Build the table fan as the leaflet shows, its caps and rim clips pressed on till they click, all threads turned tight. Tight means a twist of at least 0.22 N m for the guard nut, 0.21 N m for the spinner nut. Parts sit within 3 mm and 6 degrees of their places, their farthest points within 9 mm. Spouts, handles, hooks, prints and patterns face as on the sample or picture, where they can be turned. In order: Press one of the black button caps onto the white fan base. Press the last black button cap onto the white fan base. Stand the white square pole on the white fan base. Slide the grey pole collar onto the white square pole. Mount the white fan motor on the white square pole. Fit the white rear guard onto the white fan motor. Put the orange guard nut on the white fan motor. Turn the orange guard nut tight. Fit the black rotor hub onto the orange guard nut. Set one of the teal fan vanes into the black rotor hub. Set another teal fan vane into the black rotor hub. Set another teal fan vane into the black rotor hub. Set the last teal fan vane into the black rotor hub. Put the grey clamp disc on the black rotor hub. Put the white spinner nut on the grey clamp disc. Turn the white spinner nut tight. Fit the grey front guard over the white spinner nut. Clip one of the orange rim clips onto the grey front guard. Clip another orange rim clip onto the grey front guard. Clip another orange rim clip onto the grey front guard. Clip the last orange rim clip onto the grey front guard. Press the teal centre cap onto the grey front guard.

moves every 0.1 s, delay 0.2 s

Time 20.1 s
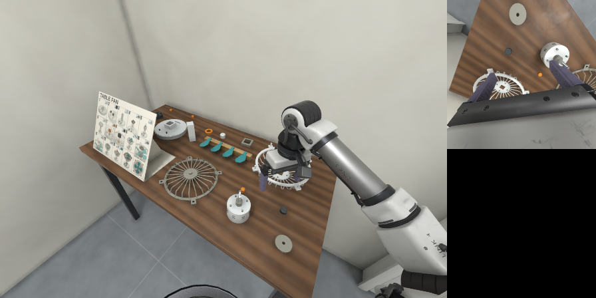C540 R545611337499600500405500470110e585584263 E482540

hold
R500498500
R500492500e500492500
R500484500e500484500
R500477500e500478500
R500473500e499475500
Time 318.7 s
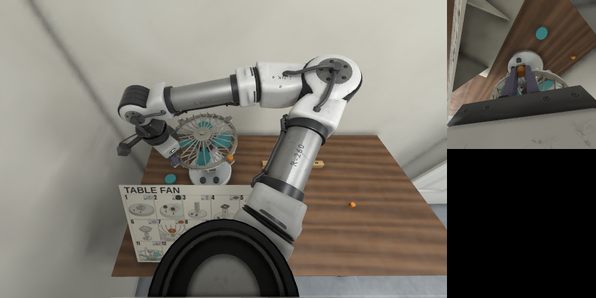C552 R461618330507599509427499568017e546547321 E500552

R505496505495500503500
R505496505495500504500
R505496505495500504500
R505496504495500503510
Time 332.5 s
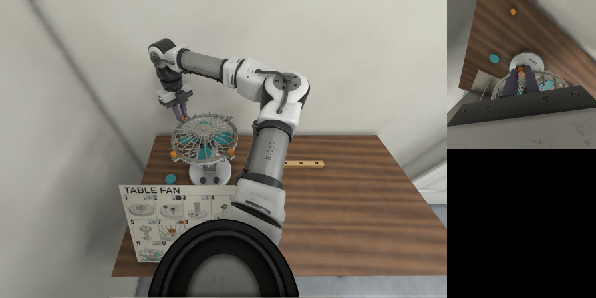C552 R461618379506600494569500572017e532559331 E500552

R501511500497500497500
R502512499
R503514499497500497500
R504515499496500496500
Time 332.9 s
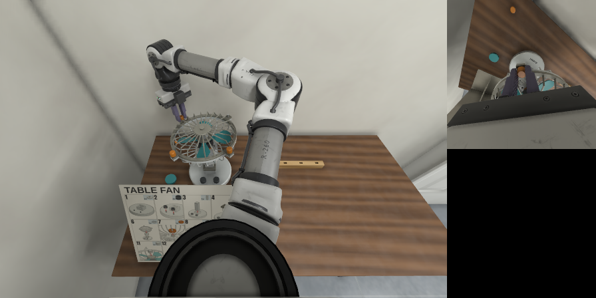C552 R461619380508599492569500572017e529559333 E500552

R504516499496500496500
R505517498496500496500
R501500500500500500500
hold
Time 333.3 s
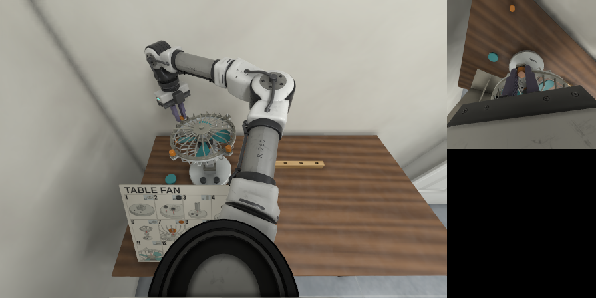C552 R460620380511599489569500572017e527560334 E500552

hold
hold
R500502500500500500500
hold
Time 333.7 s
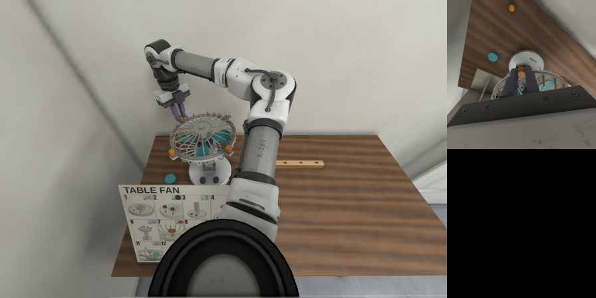C552 R460619380510599490569500572017e527559333 E500552

R501501500500500501500
R503499498502500502500
R504496496504500504500
R505495495505500505500
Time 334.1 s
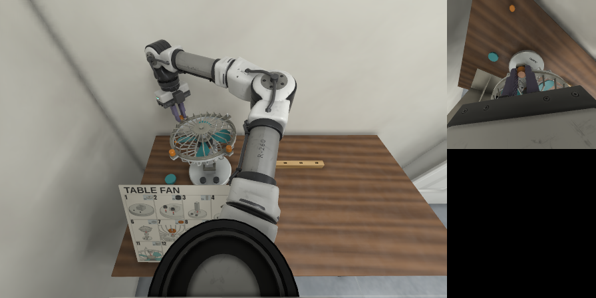C552 R461619379508599492569500572017e529559332 E500552

R506495495505500506500
R505495496505500506500
R504496496504500505510
R502498497502500503509
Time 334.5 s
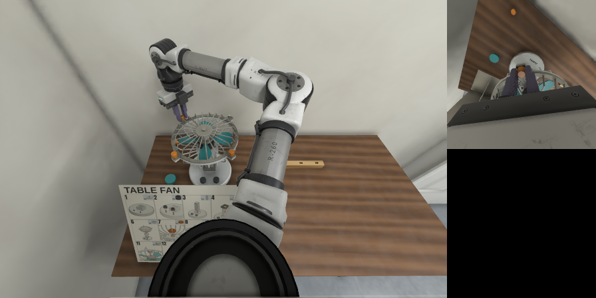C552 R463616378502600498569500572017e537558329 E500552

R501500499501500501500
hold
R500496500500500500510
R500485500
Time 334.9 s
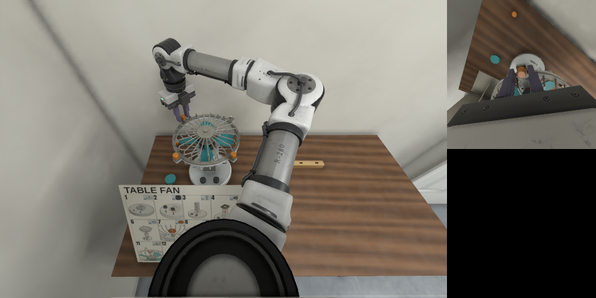C552 R463616377499600500569500572026e539558328 E500552

R498477501
R495480504500498500500
R490490509501495499500
R485505514501490498500
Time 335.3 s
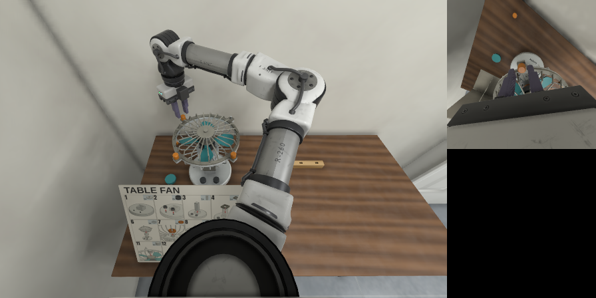C552 R463609378499600500568501573036e537555328 E500552

R482515517502485496500
R484521515502482495500
R487522512502481495500
R490522510501481496500
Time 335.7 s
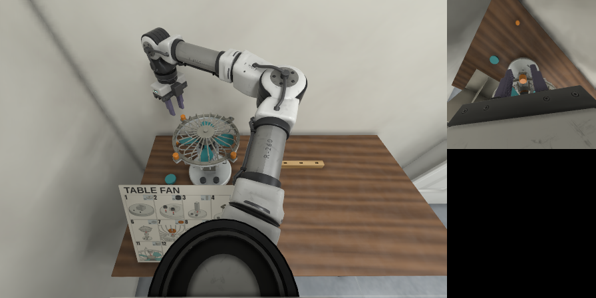C552 R456613384504600502553496585036e528557332 E500552

R491523510501481496500
R492524510501481495500
R492524509501481495500
R492524508501481494500
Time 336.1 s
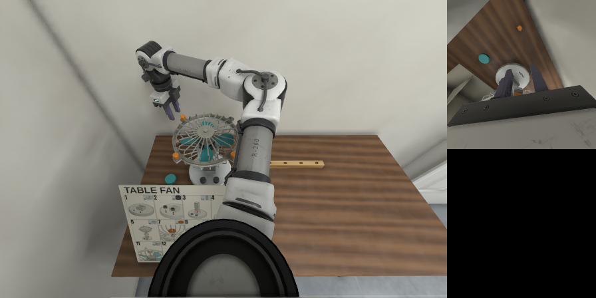C552 R452623388510599505528492596036e521561335 E500552

R492523508500481494500
R492524508500481494500
R492524508499481495500
R493524508499481494500
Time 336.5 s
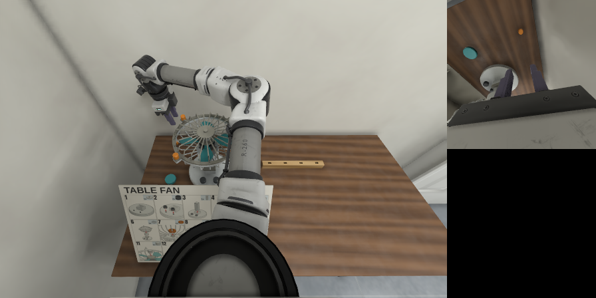C552 R449634391517598509497491600036e515565337 E500552

R493524508499482494500
R492524508499482494500
R492525508499482494500
R491528509498482493500
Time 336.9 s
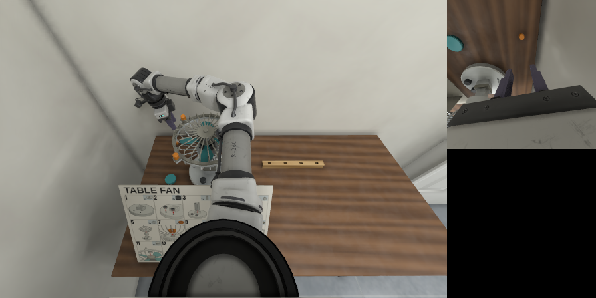C552 R446643394522597512474494596036e507570338 E500552

R490530509498483494500
R490529510499488496500
R492524507500494498500
R496513504500498499500
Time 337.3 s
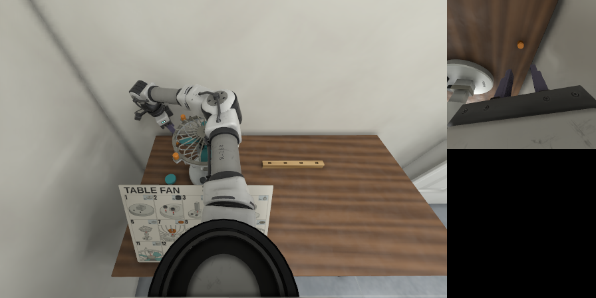C552 R442656398527595515452500587036e498576338 E500552

hold
hold
hold
hold
R499500500
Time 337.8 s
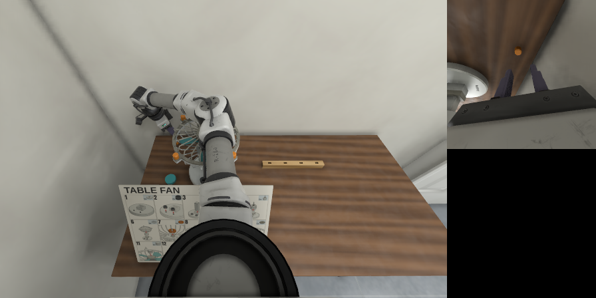C552 R441658399527595515451500587036e496579338 E500552

hold
Re491479499
Re487469498
Re487470497
Re487478497
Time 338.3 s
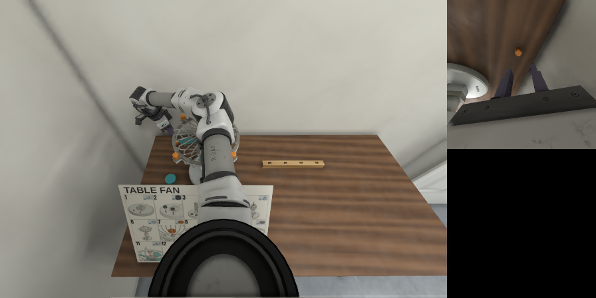C552 R441657399528595515451500587036e493571338 E500552

Re487480496
Re490487497
hold
hold
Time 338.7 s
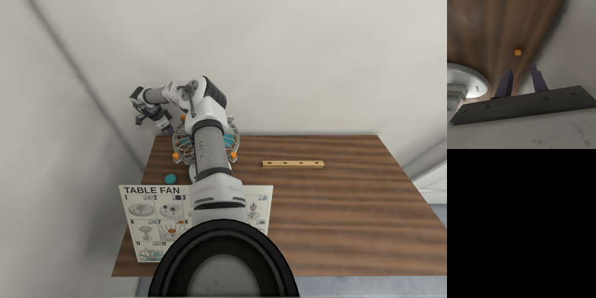C552 R441658399527595515450500587036e488564337 E500552

R501510500
R501520500e502519503
R500525500500501500500
R500523501
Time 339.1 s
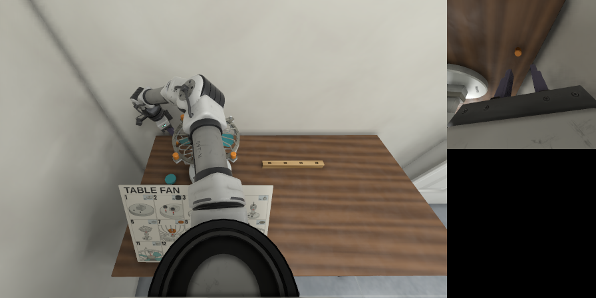C552 R441662399527595515450501587036e488567337 E500552

R500514500
hold
hold
hold
